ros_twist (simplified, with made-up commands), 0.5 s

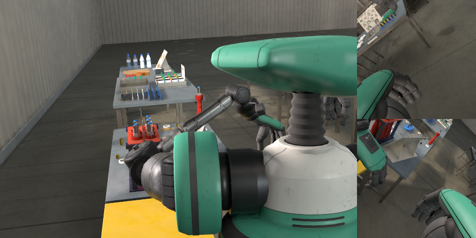R 396 -206 491, 1 -1 -100, 97 24 0, 38, tips 15 20 125, 21 73 126, 4 73 126, -12 74 122, -28 76 109. L 448 -37 372, 0 0 -100, -30 95 0, 38, tips 15 -20 124, 21 -73 125, 4 -73 125, -13 -74 122, -28 -76 110. Base. Camera -596 209 799, 96 3 -28, 2 -100 -5

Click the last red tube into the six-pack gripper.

right_twist: {linear: {x: 0.000, y: 0.000, z: 0.000}, angular: {x: 0.00, y: 0.00, z: 0.00}}
right_gripper: {position: 0.038}
right_thumb: {thumb_x: 0.000, thumb_y: 0.000, thumb_z: 0.000}
right_index: {index_x: 0.000, index_y: 0.000, index_z: 0.000}
right_middle: {middle_x: 0.000, middle_y: 0.000, middle_z: 0.000}
right_ring: {ring_x: 0.000, ring_y: 0.000, ring_z: 0.000}
right_little: {little_x: 0.000, little_y: 0.000, little_z: 0.000}
left_twist: {linear: {x: 0.000, y: 0.000, z: 0.000}, angular: {x: 0.00, y: 0.00, z: 0.00}}
left_gripper: {position: 0.038}
left_thumb: {thumb_x: 0.000, thumb_y: 0.000, thumb_z: 0.000}
left_index: {index_x: 0.000, index_y: 0.000, index_z: 0.000}
left_middle: {middle_x: 0.000, middle_y: 0.000, middle_z: 0.000}
left_ring: {ring_x: 0.000, ring_y: 0.000, ring_z: 0.000}
left_little: {little_x: 0.000, little_y: 0.000, little_z: 0.000}
cmd_vel: {linear: {x: 0.044, y: -0.127}, angular: {z: 0.127}}
